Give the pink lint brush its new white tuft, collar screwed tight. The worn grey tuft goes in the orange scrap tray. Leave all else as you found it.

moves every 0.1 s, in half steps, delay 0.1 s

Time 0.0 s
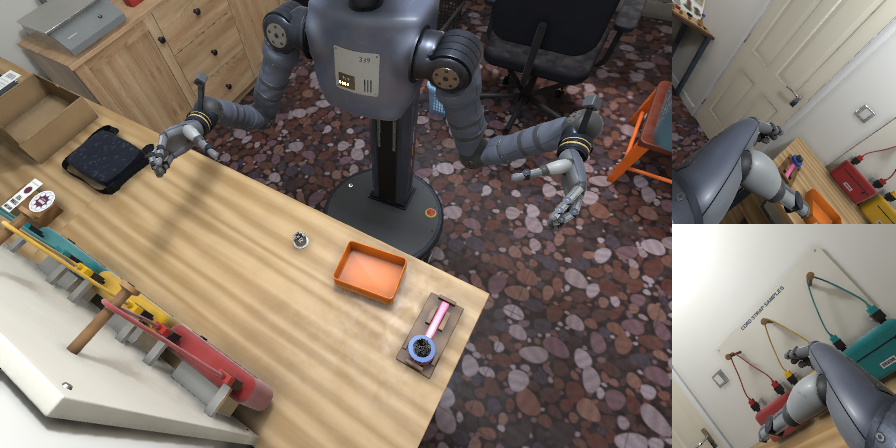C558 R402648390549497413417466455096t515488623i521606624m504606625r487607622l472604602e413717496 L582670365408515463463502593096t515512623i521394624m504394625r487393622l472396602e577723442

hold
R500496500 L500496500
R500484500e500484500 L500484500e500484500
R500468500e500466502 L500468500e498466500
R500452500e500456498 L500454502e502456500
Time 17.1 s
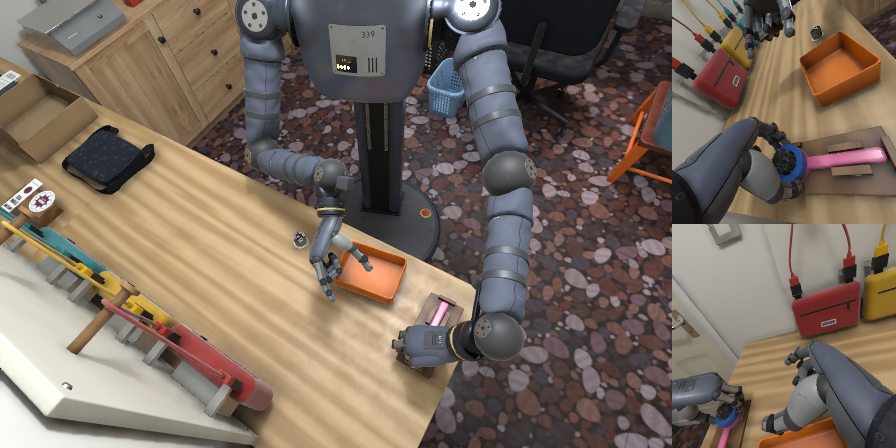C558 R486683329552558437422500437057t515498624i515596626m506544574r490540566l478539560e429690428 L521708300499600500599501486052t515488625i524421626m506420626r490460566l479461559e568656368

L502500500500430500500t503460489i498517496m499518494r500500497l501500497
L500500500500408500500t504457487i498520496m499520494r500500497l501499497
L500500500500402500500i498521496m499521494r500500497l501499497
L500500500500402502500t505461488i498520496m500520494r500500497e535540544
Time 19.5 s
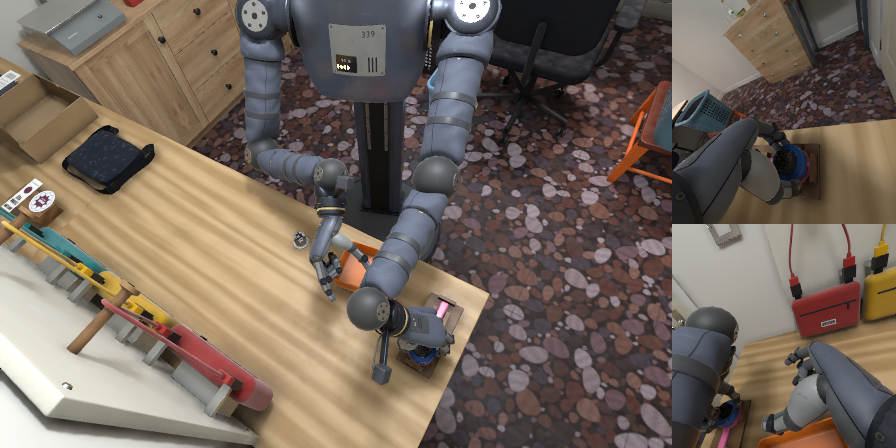C558 R486683329552558437422500437057t515498624i515596626m506544574r490540566l478539560e429690428 L522708300500600499400500502049t515486624i524422626m506422626r490457556l478458551e533661373

L498502500502506500500t500502500i500497500m500497500e508500497
L498502500502512500500t501503500i500496500m500496500
L498500500502528500500t501506500i500493500m500493500r500501502l500501501
L500500502502552500500t501506500i500493500m500492500r500502504l500502504
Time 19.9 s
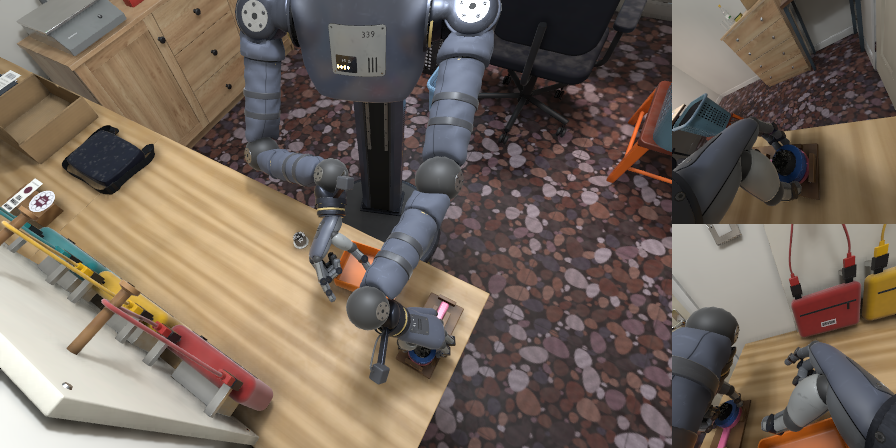C558 R486683329552558437422500437057t515498624i515596626m506544574r490540566l478539560e429690428 L521708300500600499400500510056t514490624i524418626m506419626r490457556l478458551e537663374

L500500502502580500500m500495500r500501503l501503504
L502500500500600500500t500501500r500501506l501501505
L502500500500610500500e608544529
L500500502500610500500r500501505l500500503
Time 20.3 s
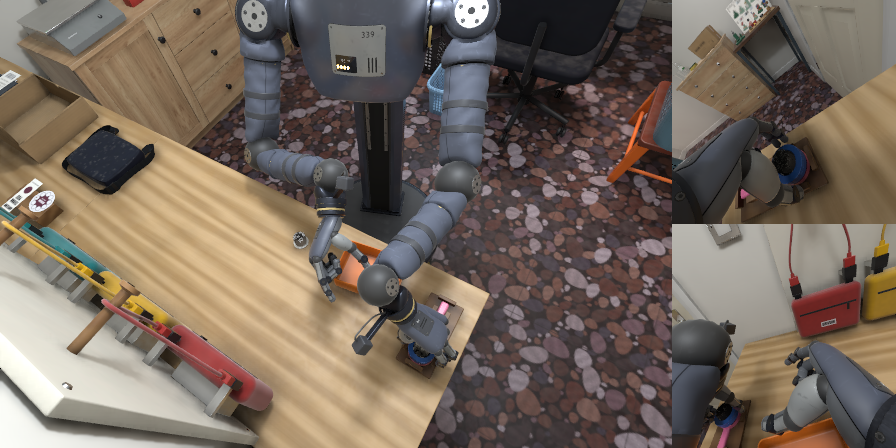C558 R486683329552558437423500437057t515498624i515596626m506544574r490540566l478539560e429690428 L522708300500600500424500566067t515494624i524413626m506413626r490459562l479461556e555675380

L498498502500610500500
L498498500500610502500l500500502e599496517
L498498500500608502500
L500498500500606502500
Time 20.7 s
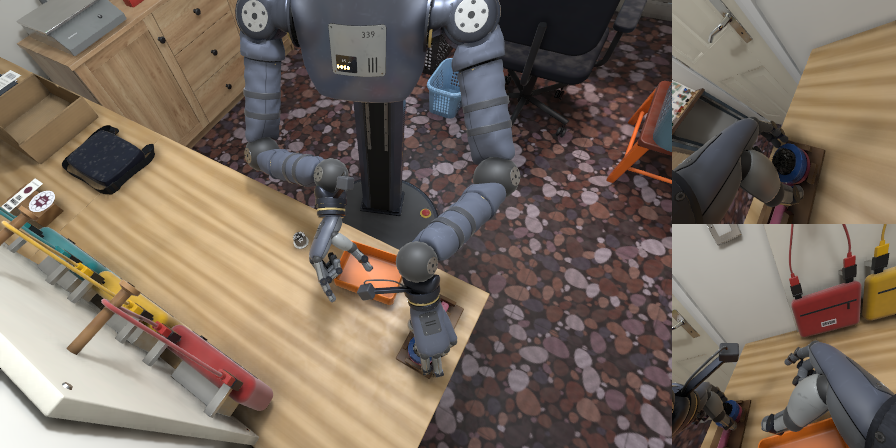C558 R486683329552558437422500437057t515498624i515596626m506544574r490540566l478539560e429690428 L521708300501600501496499600067t515494624i524412626m506413626r490460565l478461559e576675384

L500498498500604502500
L500496496500600502500r500500501
L500498498500596502500e520458473
L502496498500594504500
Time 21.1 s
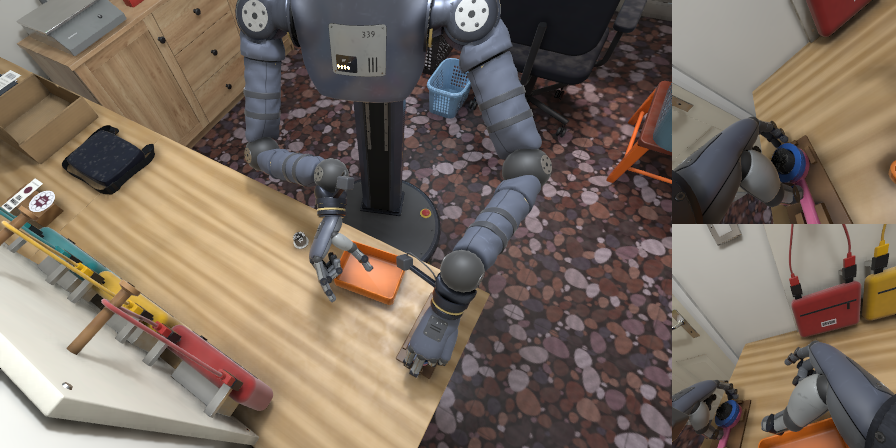C558 R486683329552558437422500437057t515498624i515596626m506544574r490540566l478539560e429690428 L521708301502600500566499575067t515494624i524412626m506413626r490460566l479461559e584667381

L502496496502596502500
L498496496502598502500
L496498498500592502500
L498498500498584502500
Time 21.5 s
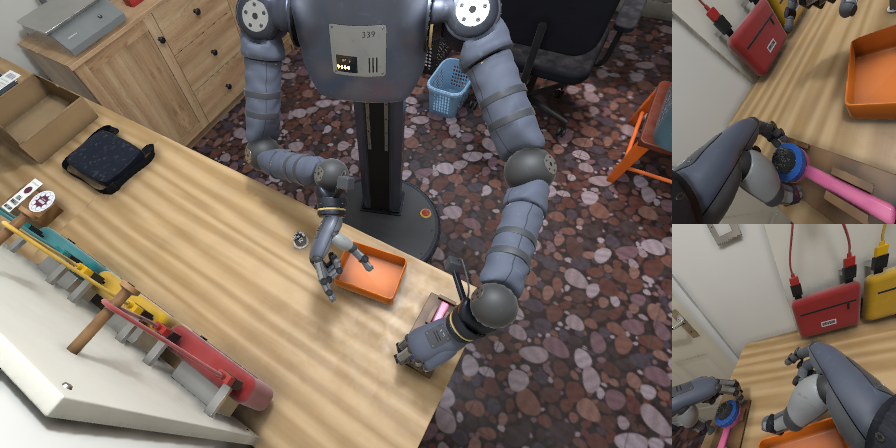C558 R486683329552558437422500437057t515498624i515596626m506544574r490540566l478539560e429690428 L521708300500600501599500514067t515494624i524412626m506413626r490460566l479461559e574659371

L500496502498556500500
L500496502500524500500
hold
hold
